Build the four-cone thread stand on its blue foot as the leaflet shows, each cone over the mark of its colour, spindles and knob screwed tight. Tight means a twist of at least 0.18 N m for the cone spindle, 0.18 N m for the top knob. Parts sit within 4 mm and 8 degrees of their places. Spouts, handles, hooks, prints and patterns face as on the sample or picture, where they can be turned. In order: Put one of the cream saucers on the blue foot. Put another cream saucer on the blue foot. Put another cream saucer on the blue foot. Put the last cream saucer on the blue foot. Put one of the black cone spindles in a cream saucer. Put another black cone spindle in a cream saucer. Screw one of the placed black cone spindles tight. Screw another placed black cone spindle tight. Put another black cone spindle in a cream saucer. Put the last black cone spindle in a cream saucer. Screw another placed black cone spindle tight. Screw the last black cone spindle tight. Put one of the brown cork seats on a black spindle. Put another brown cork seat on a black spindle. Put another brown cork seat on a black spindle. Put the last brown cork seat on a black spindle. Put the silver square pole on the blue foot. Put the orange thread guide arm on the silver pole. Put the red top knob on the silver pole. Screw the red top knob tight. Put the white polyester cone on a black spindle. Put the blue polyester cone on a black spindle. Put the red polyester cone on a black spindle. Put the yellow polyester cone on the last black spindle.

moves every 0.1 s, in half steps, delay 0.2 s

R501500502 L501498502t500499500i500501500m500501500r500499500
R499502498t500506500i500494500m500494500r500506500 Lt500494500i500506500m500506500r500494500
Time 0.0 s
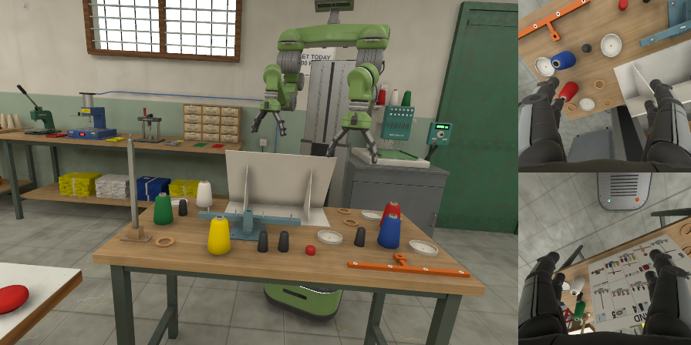C514 R516530571500600499590500457126t518426647i518574647m482574647r482426647e541495638 L585537479500600500410500543126t518574647i518426647m482426647r482574647e612488550

R497504489500496500500t500512500i500489500m500489500r500511500 Lt500488500i500512500m500512500r500488500
R491508471500492500500t500511500i500489500m500489500r500511500 Lt500489500i500512500m500512500r500488500
R487516453500486500500t500509499i500489499m500489499r500511499 Lt500491500i500511500m500511500r500489500
R485520438500480500500t500506500i500489500m500489500r500511500 Lt500494500i500511500m500511500r500489500
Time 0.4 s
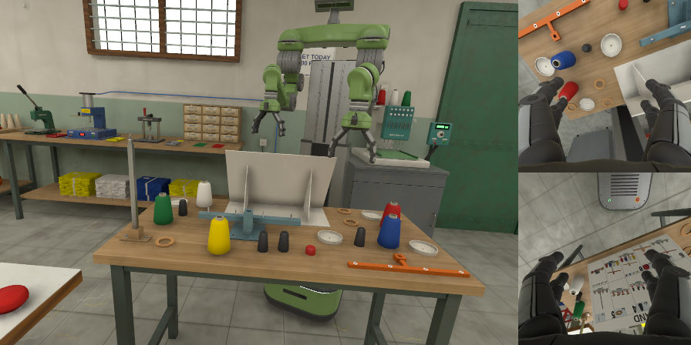C514 R515531569500600500591500459114t518435647i518565647m482565647r482435647e540496637 L585537479500600500410500543114t518565647i518435647m482435647r482565647e612488550

R487518429500474500500t500505500i500490500m500490500r500510500 Lt500495500i500509500m500509500r500491500
R498506417498470500500t500506500i500495500m500495500r500505500 Lt500495500i500504500m500504500r500496500
R515490407498466501500t500507500i500497500m500497500r500503500 Lt500494500i500503500m500503500r500497500
R531470396498470501500t500500501i500493500m500493500r500507500 Lt500497501i500511500m500511500r500489500
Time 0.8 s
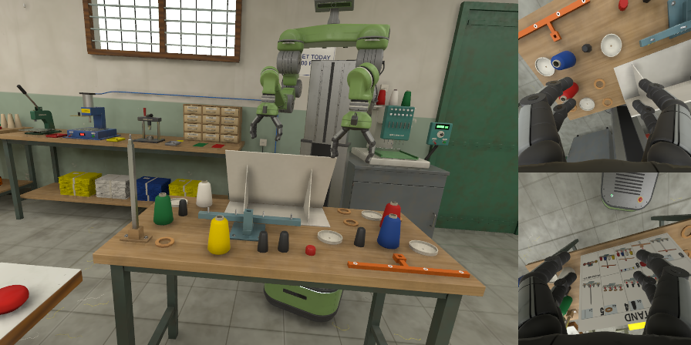C514 R513534553500600501597500476092t518444647i518552647m482552647r482447647e535497622 L585537479500600500410500543093t518556647i518447647m482447647r482553647e612488550

R538450392498480501500t500509501i500478499m500478499r500522499 Lt500502500i500502500m500502500r500498500
R543440397498488500500t500501500i500500499m500500499r500500499 Lt500498500
R545434404498490500500t500502499i500506500m500506500r500494500 Lt500498499
R540438417498490500500
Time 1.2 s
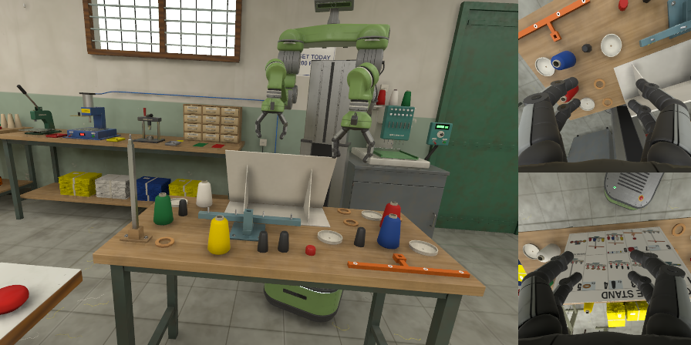C514 R519528534500600501600500491074t518450648i518541647m482541647r482459647e533493607 L585537479500600500410500543086t518554647i518453647m482453647r482547647e612488550

R534448432496492499500
R526462455
R517474473498498501500 L499498504
R509484488
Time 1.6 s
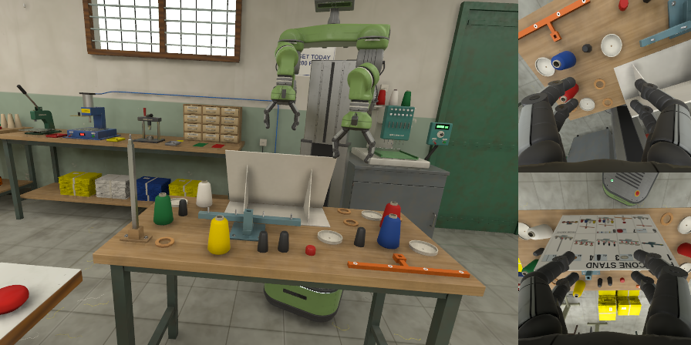C514 R526517517500600501600500497085t518449647i518551647m482551647r482449647e534482591 L585537479500600500410500543086t518551647i518450647m482450647r482550647e612488550

R503494497498498500500
hold
hold
hold
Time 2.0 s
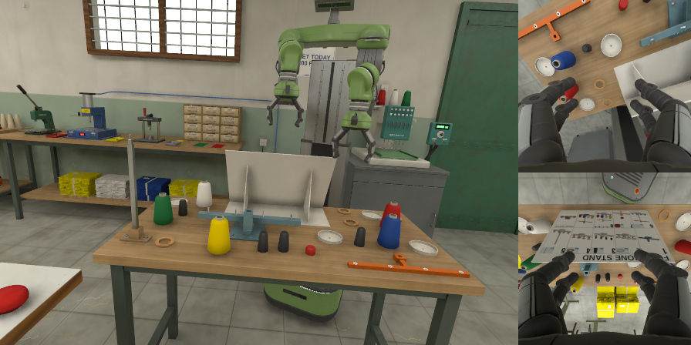C514 R528514514500600500600500498085t518449647i518551647m482551647r482449647e535479587 L585537479500600500410500543086t518551647i518450647m482450647r482550647e612488550

hold
hold
R500498506 L501496504
Re499478504
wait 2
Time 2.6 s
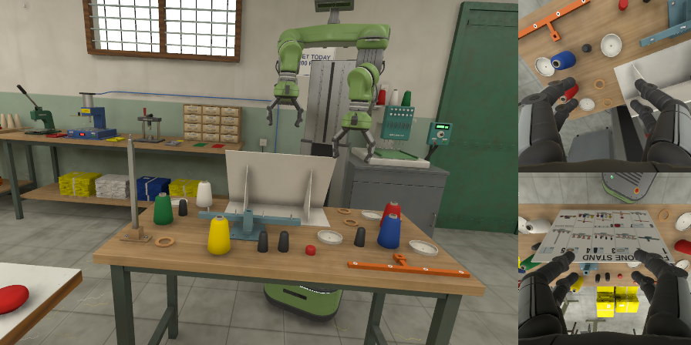C514 R528515515500600500600500498085t518449647i518551647m482551647r482449647e535479587 L585537479500600500410500543086t518551647i518450647m482450647r482550647e612488550

hold
B502499502
B508496507
B516491513
L496500501 B525487520
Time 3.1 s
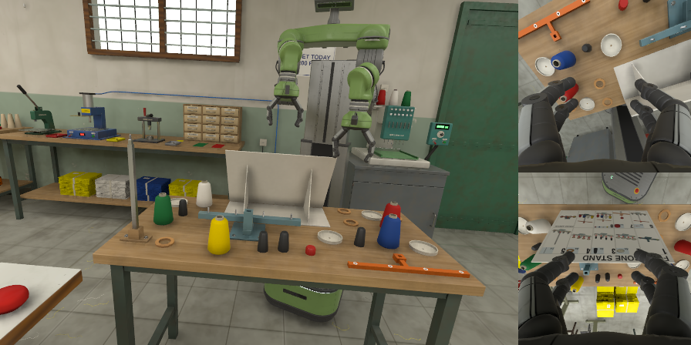C514 R528514514500600500600500498085t518449647i518551647m482551647r482449647e534479586 L585537479500600500410500543086t518551647i518450647m482450647r482550647e612488549

L492502498 B533483526
B540479532
B546476537
B550475541
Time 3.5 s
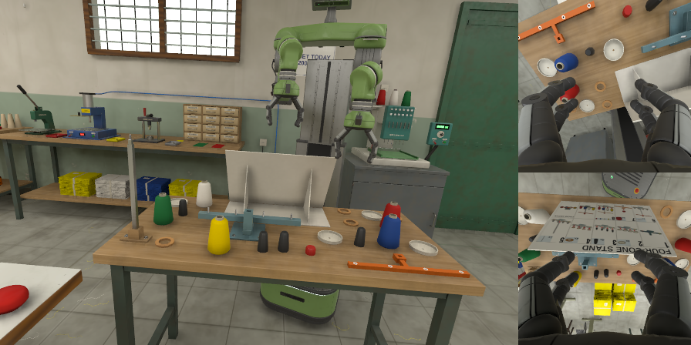C514 R526514503500600500600500504085t518449647i518551647m482551647r482449647e526479573 L585537472500600500407500537086t518551647i518450647m482450647r482550647e606488542

B553474543
B555473545
B555473545
B554474544
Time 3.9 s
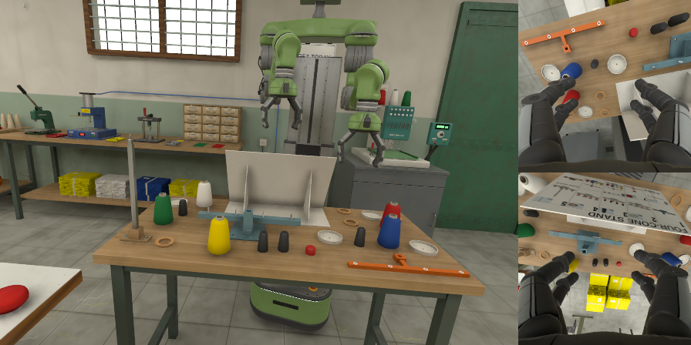C514 R523514481500600500599500516085t518449647i518551647m482551647r482449647e515479550 L585537456500600500403500526086t518551647i518450647m482450647r482550647e598488529

B552474542
B548476539
B543478535
B537481530
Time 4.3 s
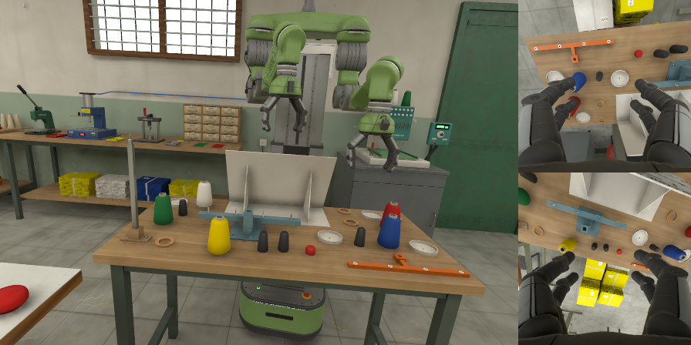C514 R523515458500600500596500528085t518449647i518551647m482551647r482449647e507479526 L588537441500600500401500513086t518551647i518450647m482450647r482550647e592488516

R502496507 B530484524
B521489518
B513493511
hold
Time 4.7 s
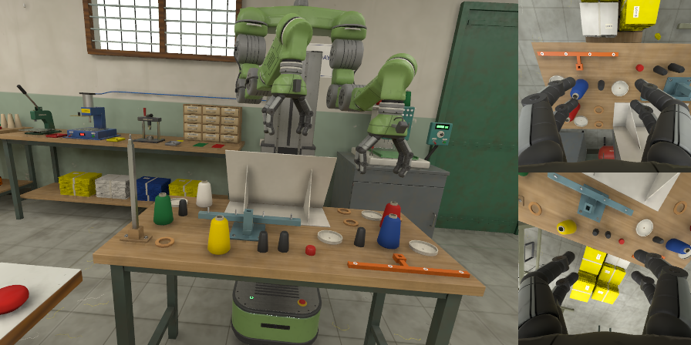C514 R524515442500600500593500536085t518449647i518551647m482551647r482449647e503479512 L590537431500600501400500505086t518551647i518450647m482450647r482550647e589488507

hold
hold
hold
hold
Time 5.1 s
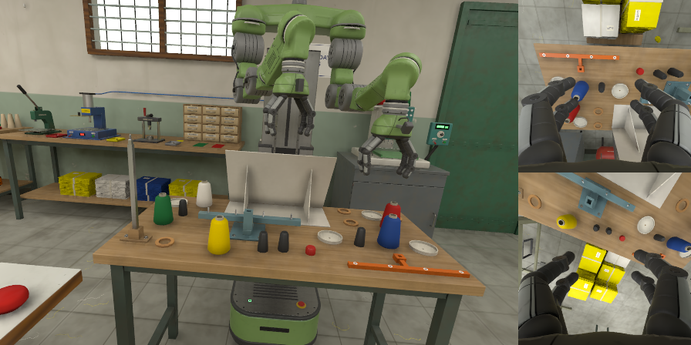C514 R525514441500600500593500537085t518449647i518551647m482551647r482449647e503479510 L591537430500600500400500504086t518551647i518450647m482450647r482550647e589488506

hold
hold
hold
hold
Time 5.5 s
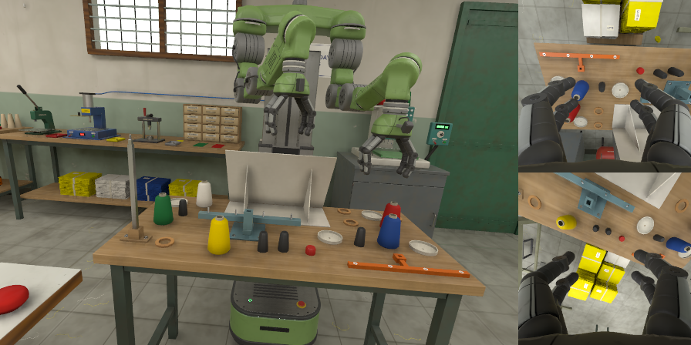C514 R525514441500600500593500537085t518449647i518551647m482551647r482449647e503479510 L592537430500600500400500504086t518551647i518450647m482450647r482550647e589488506

R500498506 L500498506
R504506507 L507502506
R508518508500498500500 L516510508
R519538513500496500500e506520510 L531522514500498500500
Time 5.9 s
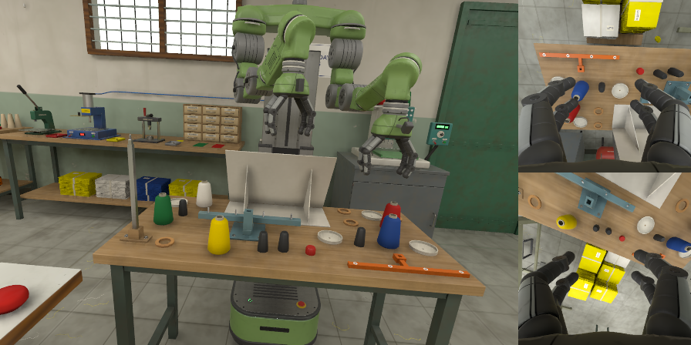C514 R525515441500600500593500537085t518449647i518551647m482551647r482449647e503480510 L592537430500600500400500504086t518551647i518450647m482450647r482550647e589489506

R529558518500492500500e508528517 L548534521500494500500e507510506
R543578525500486500500e506518510 L569546528500492500500e524528520
R552592532500482500500 L585556532498488500500
R559604536498480500500 L597564531498486500500
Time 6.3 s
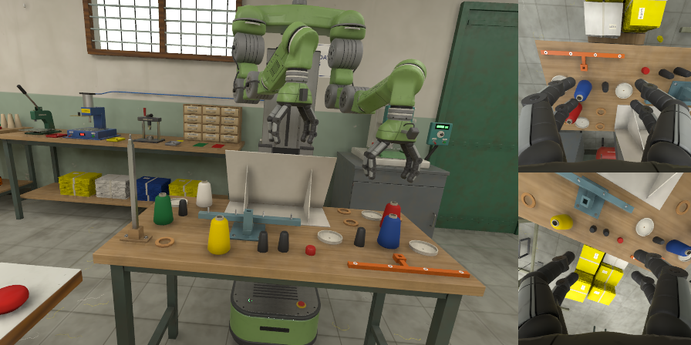C514 R530524443500600500591500541085t518449647i518551647m482551647r482449647e505484513 L599542433500600501400500502086t518551647i518450647m482450647r482550647e592492510

R561610536498480500500 L603566524500486500500
R561612536499482498500 L604568520500486500500
R560612534499482498500 L600572519500488498500
R558612533498484500500 L595572518499490498500
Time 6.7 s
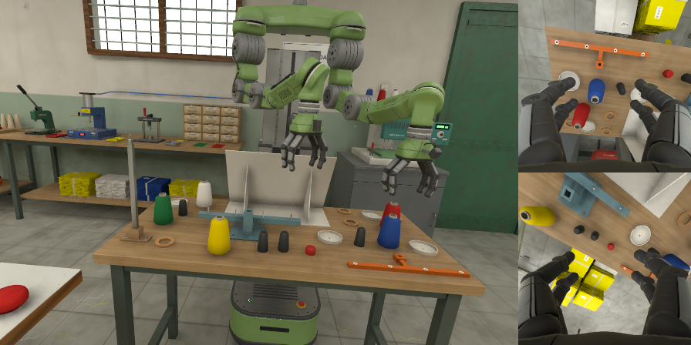C514 R542546450499600500585501553085t518449647i518551647m482551647r482449647e508496518 L620556439499600500400499492086t518551647i518450647m482450647r482550647e600499512

R559612536500484500500 L587574522499492498500
R561610536500484498500 L573580531499492498500
R559610536499484498500 L558592540499488498500
R557608535499486498500 L542598546499486498500
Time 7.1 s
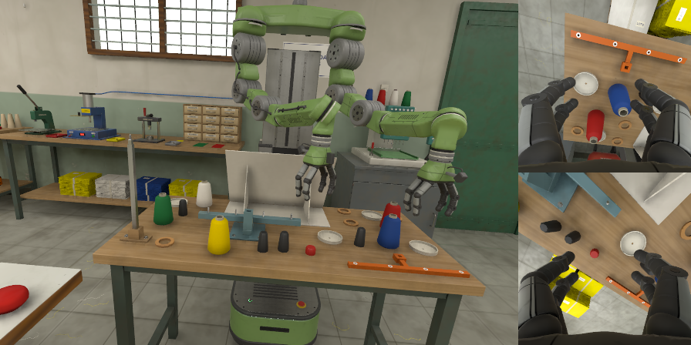C514 R555569457499600501578501563085t518449647i518551647m482551647r482449647e513505521 L639572442499600501401499485086t518551647i518450647m482450647r482550647e606503512

R554602532499486498500 L529594549499484498500
R545584526499488498500 L515580545498486500500
R536566521499490498500 L507564537498490500500
R525544517 L502542525499492498500
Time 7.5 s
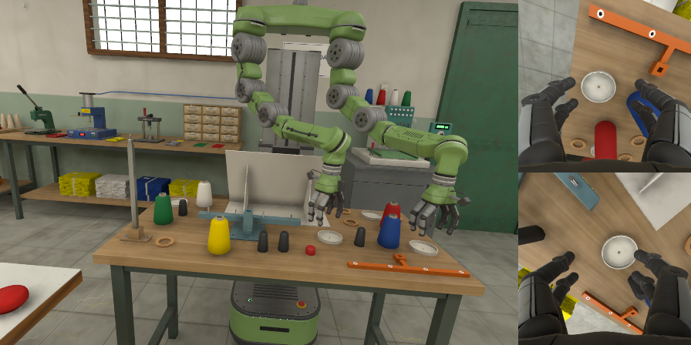C514 R566589463499600501572500570085t518449647i518551647m482551647r482449647e517509520 L647589450500600500403500476086t518551647i518450647m482450647r482550647e608508515

R514526510499496498500 L500526516
R505512505
L499502504500500500500
L498498501
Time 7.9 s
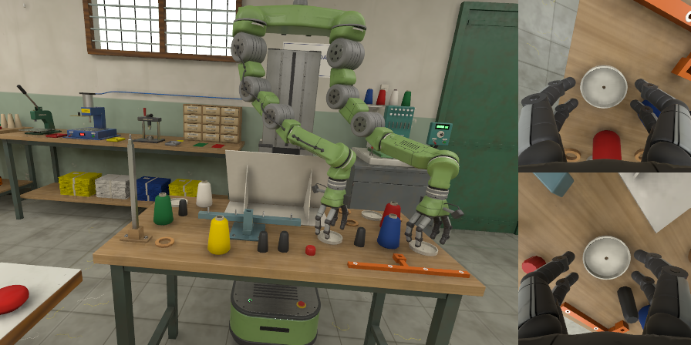C514 R572600466500600500568500573085t518449647i518551647m482551647r482449647e522510519 L648600456500600500404500471086t518551647i518450647m482450647r482550647e608512518

hold
hold
hold
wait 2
R498498501
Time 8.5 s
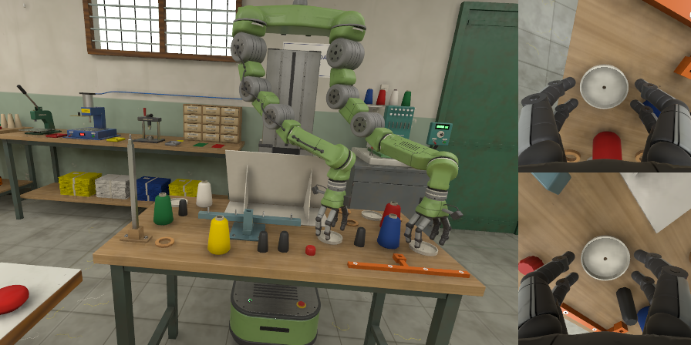C514 R572600466500600500568500573085t518449647i518551647m482551647r482449647e522510519 L648600456500600500404500471086t518551647i518450647m482450647r482550647e608512518

hold
R498498500
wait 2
R499504504 L499504504
R499512504 L499510504
R499520504 L499518506
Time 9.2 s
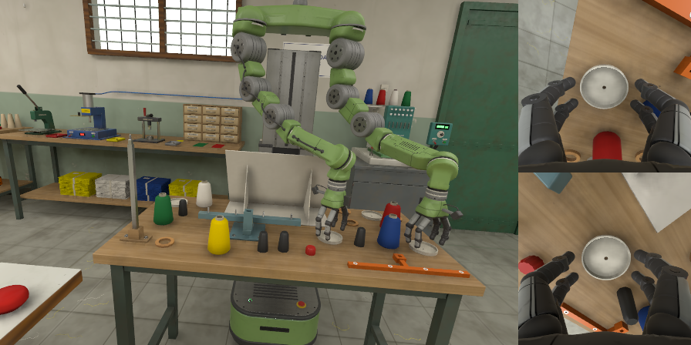C514 R572600466500600500568500573085t518449647i518551647m482551647r482449647e522510519 L648601456500600500404500471086t518551647i518450647m482450647r482550647e608512518

R499524504 L499522504500498500500
R499518504500500500500 L497520503
R497512503 L498510501
hold
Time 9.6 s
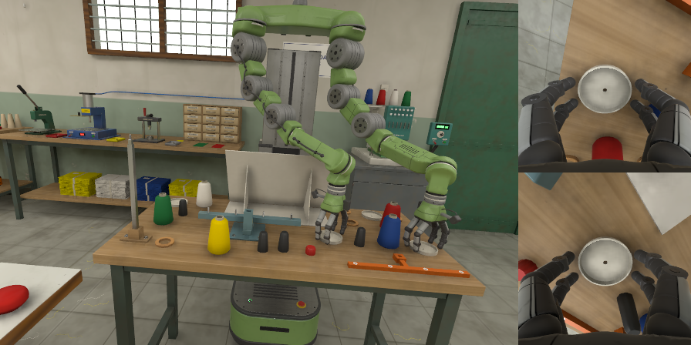C514 R572605466500600500568500573085t518449647i518551647m482551647r482449647e524509517 L648605457500600500405500470086t518551647i518450647m482450647r482550647e609513517

R498500501 L500498502
hold
hold
Rt500505500i500498500m500498500r500502500 Lt500495500i500502500m500502500r500498500
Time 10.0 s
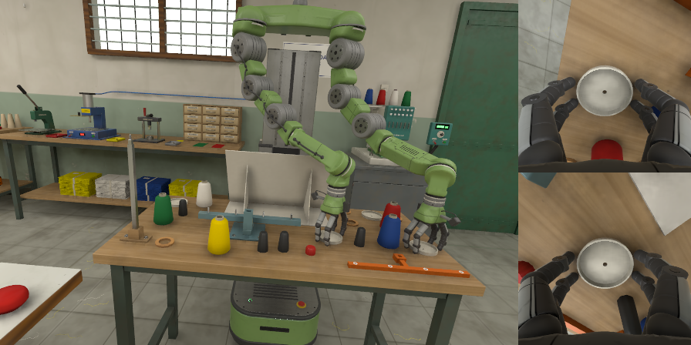C514 R572605466500600500568500573085t518449647i518551647m482551647r482449647e524509517 L648606457500600500405500470086t518551647i518450647m482450647r482550647e609513517

Rt500507500i500496500m500495500r500505500 Lt500493500i500504500m500504500r500496500
hold
Rt500502500i500495500m500495500r500505500 Li500504500m500505500r500496500
Ri500495500m500495500r500505500 Li500504500m500504500r500496500
Ri500495500m500495500r500505500 Li500505500m500505500r500495500
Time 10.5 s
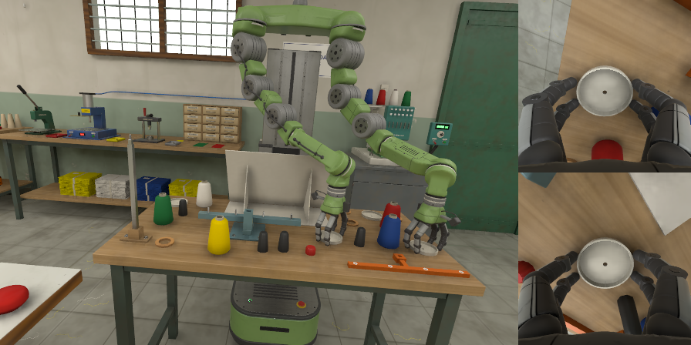C514 R572605466500600500568500573077t518455647i518549647m482548647r482451647e524509517 L648606457500600500405500470077t518545647i518452647m482452647r482548647e609513517

Rt500496500i500495500m500495500r500505500 Lt500504500m500500499
Rt500497500i500499500m500495500r500505500 Lt500499500i500503500m500503500r500497500
Rt500501500i500497500m500497500r500503500 L498498501t500495500i500508500m500508500r500491500
Rt500507500i500492500m500492500r500509500 Lt500490500i500514499m500514500r500486499
Rt500511499i500486499m500487499r500514499 Lt500491500i500514499m500514499r500485499
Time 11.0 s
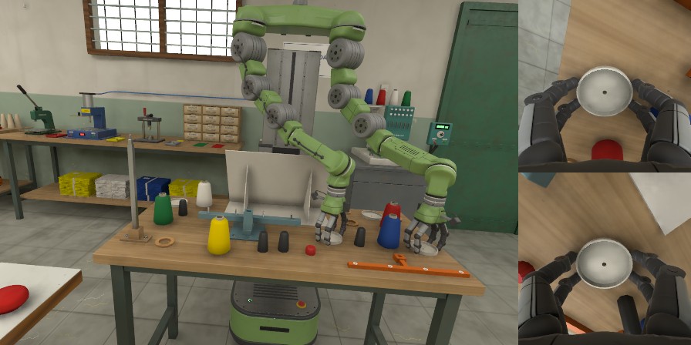C514 R572605466500600500568500573076t518453647i518545647m482544647r482455646e524509517 L648606457500600500405500470073t518545647i518456647m482456647r482545647e609513517

Ri500485499m500485499r500516499 Lt500492499
L500496502
R497494503 L500488502
R497486503t500508500 L498476501
R498472501500498500500 L493464494500498500500
R494464499500496500500 L487458486500492500500
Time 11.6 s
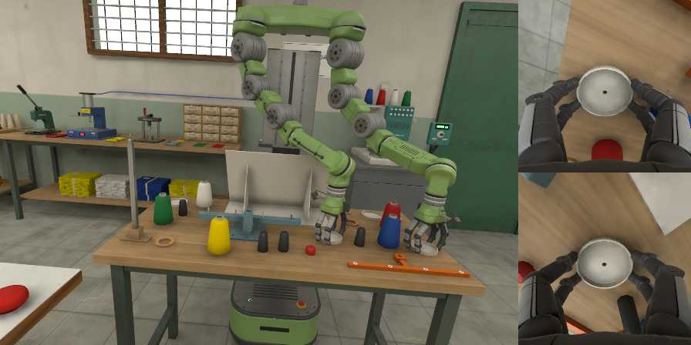C514 R572605466500600500568500573072t519455646i518544647m482543647r482456646e523510518 L648604457500600500405500470071t519544646i518457647m482457647r482544647e609513517

R481458493500496500500 L478452465500482500500
R467456485500494500500 L465452450500472500500
R451452475500492500500 L449450431500464500500
R436452467500490502500 L432450425500460500500
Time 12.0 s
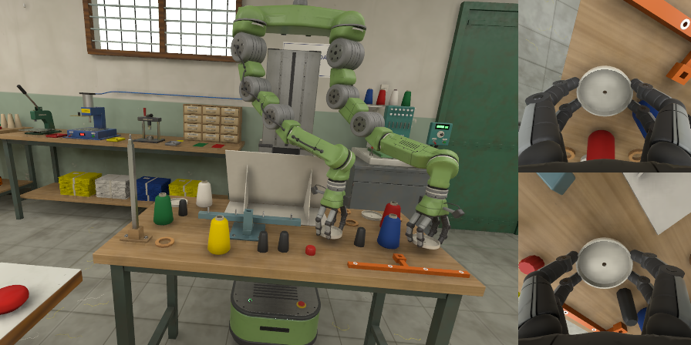C514 R571599466500600500566500575072t519455647i518544647m482543647r482456646e521510519 L646597453500600500407500464071t519544646i518457647m482457647r482544647e608511517

R425452462500488502500 L411454430500462500500
R420454459500486500500 L394464444500466500500
R414458455500486500500 L380472461500472500500
R410466455500484500500 L372478476500476502500
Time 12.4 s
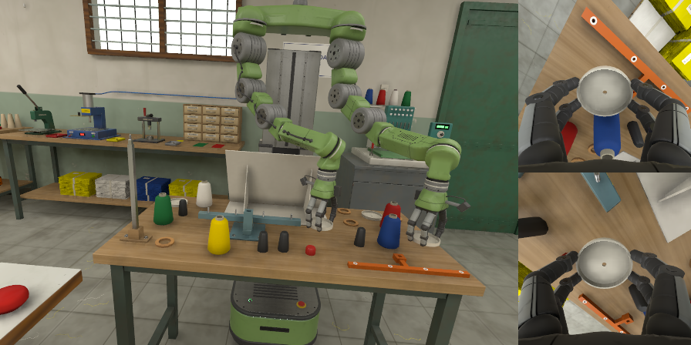C514 R557588458500600500560500580072t519455647i518544647m482543647r482456646e512510520 L630587437501600500421501438071t519544646i518457647m482457647r482544647e602507507

R409472452500486502500 L369484489500480502500
R409476452500488502500 L369488497500480502500
R411474451500488502500 L369492506500480502500
R415472452500488500500 L371492513500480502500
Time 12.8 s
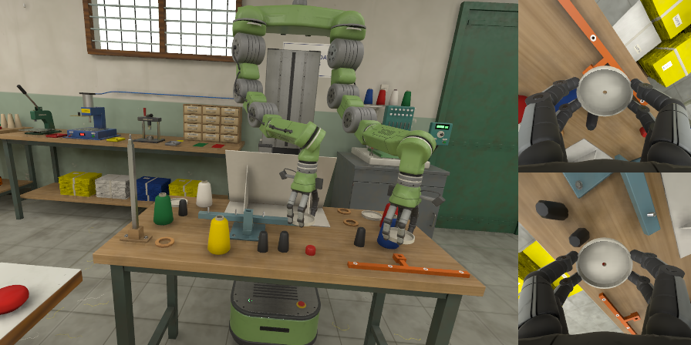C514 R538582448500600500551500586072t519455647i518544647m482543647r482456646e505508517 L604583432501600500433501426071t519544646i518457647m482457647r482544647e592509508

R423472454500490500500 L376490518500476500500
R434474458500492502500 L383488520500474500500
R447478466500494502500 L402488519500474502500
R459482473500494502500 L426490514500478502500e477496502
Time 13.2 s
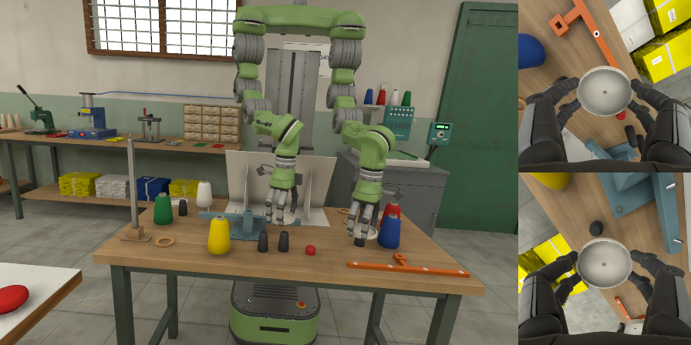C514 R524577439501600500545499589072t519455647i518544647m482543647r482456646e501506512 L581582433501600500443501418071t519544646i518457647m482457647r482544647e585510510

R473488483 L452492510500484502500e484494498
R484492490 L471494507500490502500e490496498
R494496499500498500500 L488496505e497500497
Le499498496
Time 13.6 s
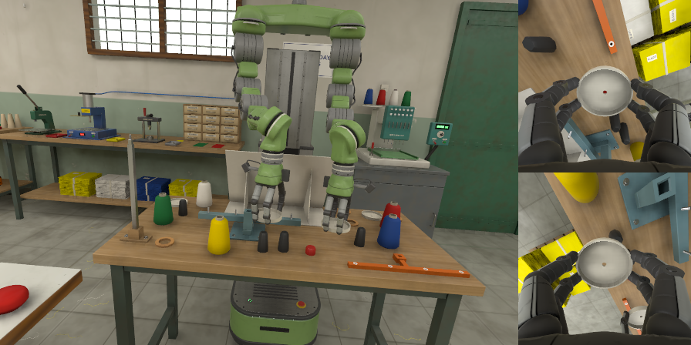C514 R514573432500600500542500591072t519455647i518544647m482543647r482456646e498502507 L564580436501600500458500409071t519544646i518457647m482457647r482544647e579510512

hold
hold
hold
hold
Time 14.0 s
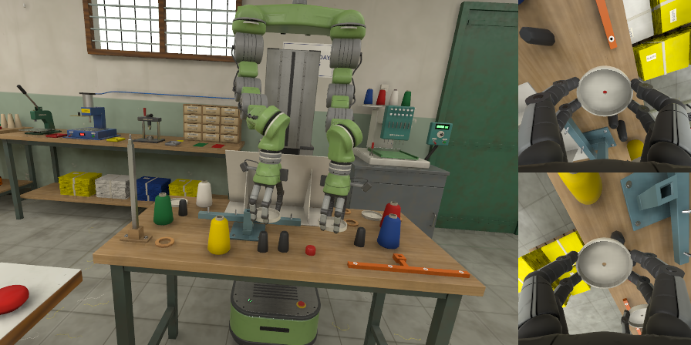C514 R514573432500600500541500591072t519455647i518544647m482543647r482456646e498502507 L563579436500600500459500409071t519544646i518457647m482457647r482544647e579510512

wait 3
B496499498
B486497493
R501498504 B471493485
B457490478
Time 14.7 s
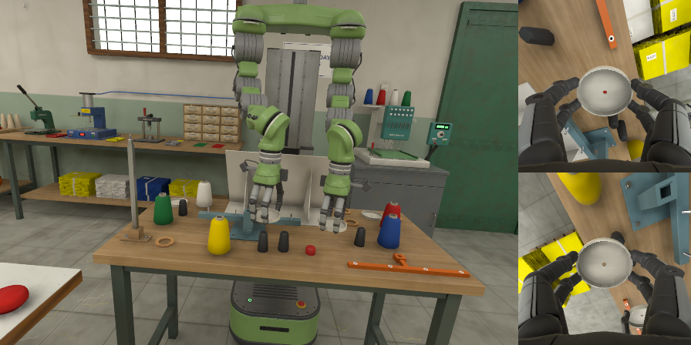C514 R513574433500600501541500591072t519455647i518544647m482543647r482456646e498502509 L562580437500600500458500409071t519544646i518457647m482457647r482544647e578510514

B446488473
B441487471
L498496508 B442487471
B448489473
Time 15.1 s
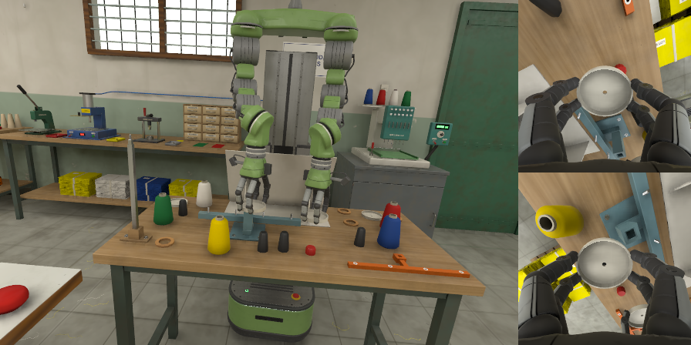C514 R499573457500600500548500588072t519455647i518544647m482543647r482456646e490502534 L549579458500600500452500412071t519544646i518457647m482457647r482544647e571510533

B459491478
B473494486
B489497494
hold
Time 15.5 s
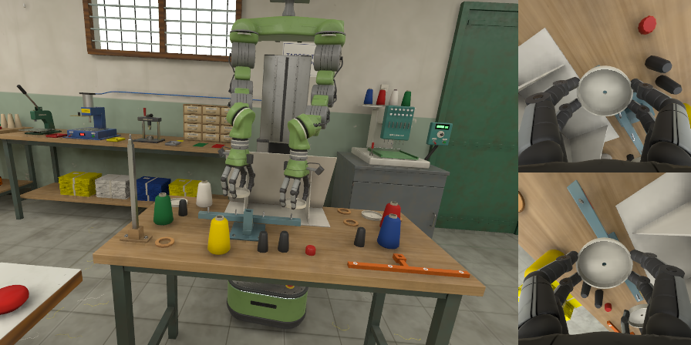C514 R488572478500600500553500585072t519455647i518544647m482543647r482456646e484502554 L538579476500600499446499416071t519544646i518457647m482457647r482544647e565510547

hold
hold
hold
hold
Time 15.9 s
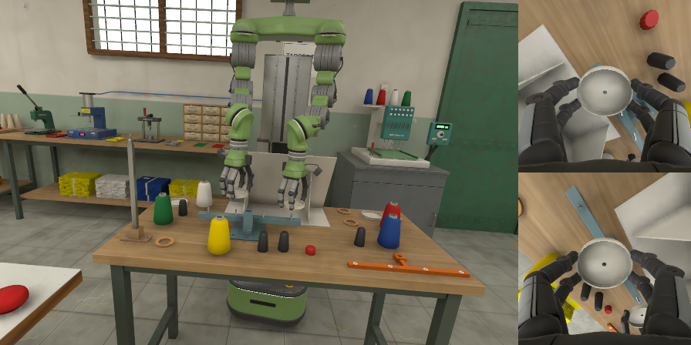C514 R488574477500600500553500584072t519455647i518544647m482543647r482456646e484502554 L538580475500600500446500416071t519544646i518457647m482457647r482544647e564510548

R499494510
hold
hold
hold
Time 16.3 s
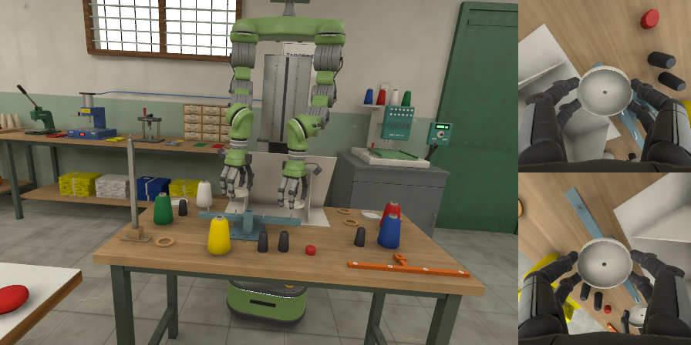C514 R488573478500600500553500584072t519455647i518544647m482543647r482456646e484502555 L538579476500600500446500416071t519544646i518457647m482457647r482544647e565510548

hold
R501504504 L501502502
R500512506 L500504506
R500526506 L500510506
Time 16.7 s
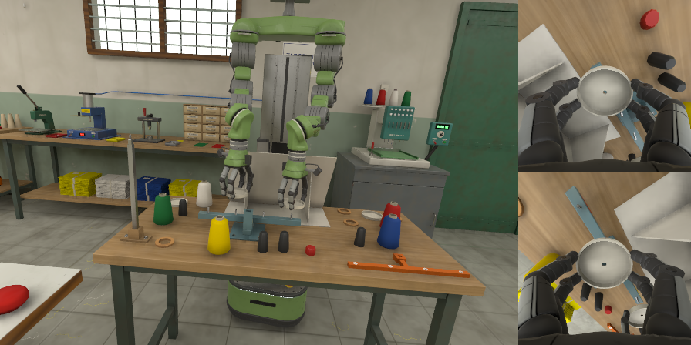C514 R488574478500600500553500584072t519455647i518544647m482543647r482456646e484502555 L538580475500600500446500416071t519544646i518457647m482457647r482544647e565510548

R500536502 L499516504
R498544501500502500500 L500522500
R498544501 L500522500
R500534502 L501516502
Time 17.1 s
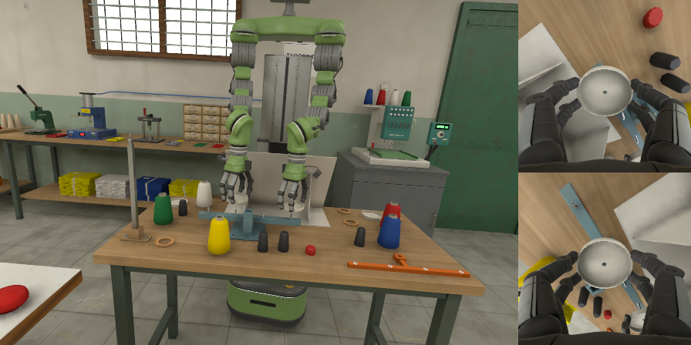C514 R488581478500600500554500584072t519455647i518544647m482543647r482456646e484504554 L538583476500600500446500416071t519544646i518457647m482457647r482544647e564511548

R501518502 L501510504
R501506504
hold
hold
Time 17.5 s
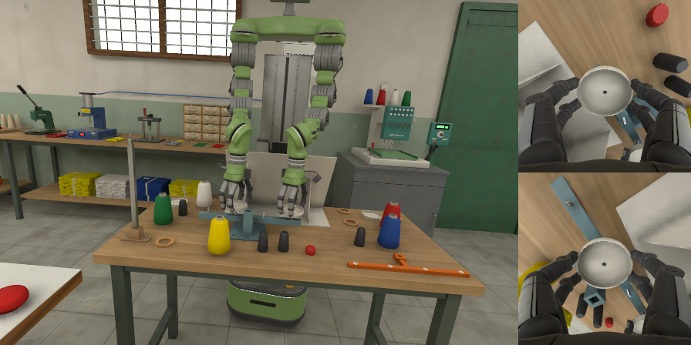C514 R488586478500600501554500584072t519455647i518544647m482543647r482456646e484505553 L538586476500600500446500416071t519544646i518457647m482457647r482544647e564511548

hold
hold
R500500502 L501500502
R501504504 L501502504
R502506507 L502506507500502500500
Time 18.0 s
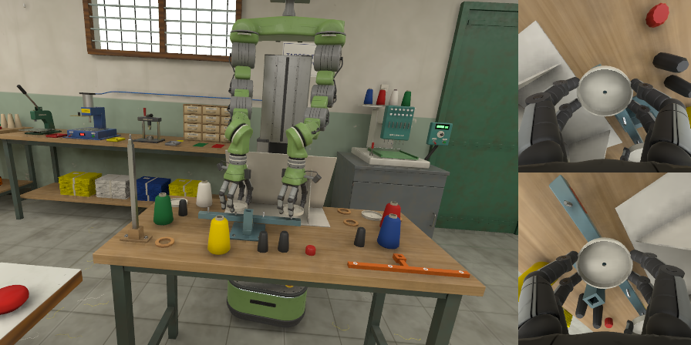C514 R488586478500600500554500584072t519455647i518544647m482543647r482456646e484505553 L538586476500600500446500416071t519544646i518457647m482457647r482544647e564511548

R503508505 L502508507
R501510504 L501508504
R500510502 L500508502
R500508502 L500510500
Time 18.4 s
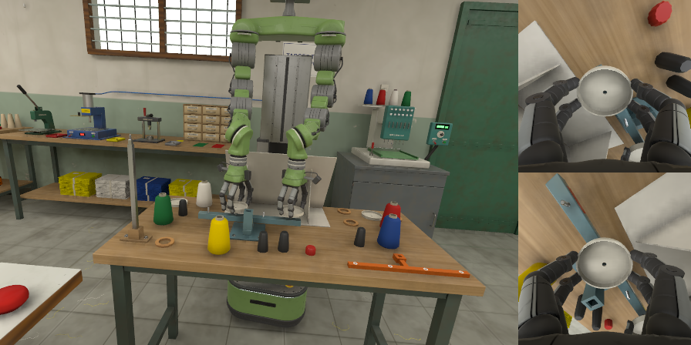C514 R488588478500600500554500584072t519455647i518544647m482543647r482456646e484505553 L538588476500600500445500416071t519544646i518457647m482457647r482544647e565512548

R500510502 L502510500
R500510502 L501508502
R501508502 L501508504
R501508502 L499510504
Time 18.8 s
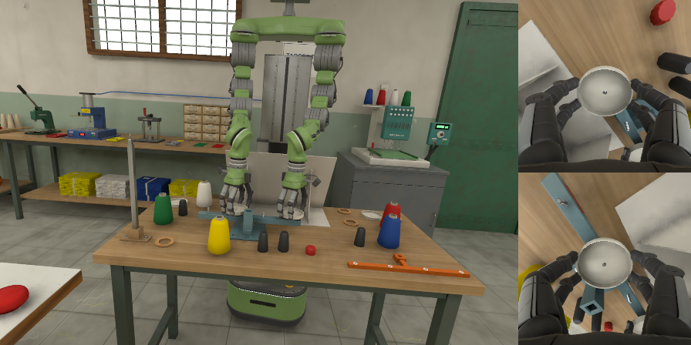C514 R488590478500600500554500584072t519455647i518544647m482543647r482456646e484506553 L538590476500600500445500416071t519544646i518457647m482457647r482544647e565512548

R501510502 L500510502
R500508502 L500508502
R500506502 L501508502
R499506504 L501506502
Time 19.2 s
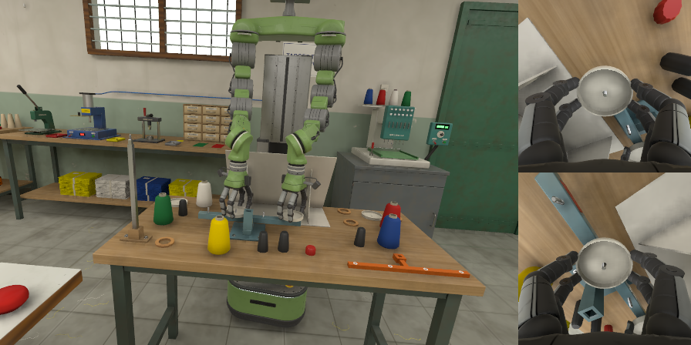C514 R489592479500600500554500584072t519455647i518544647m482543647r482456646e484506552 L538592476500600500445500416071t519544646i518457647m482457647r482544647e564512547

hold
hold
Rt499506499i501490499m501490499r501511499 Lt500494500i501510499m501510499r501489499
Rt500502500i500497500m500496500r500504500 Lt500498500i500503500m500503500r500496500
